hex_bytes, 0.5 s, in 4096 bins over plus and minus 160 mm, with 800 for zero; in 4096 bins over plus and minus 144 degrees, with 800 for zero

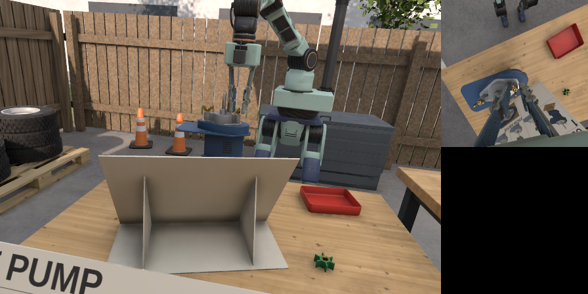R 67 161 860, 0 100 0, 95 0 -30, 25. Base. Camera 479, 2 33 94, 100 -7 0

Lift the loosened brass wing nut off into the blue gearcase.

800800800800800800FFF800800800
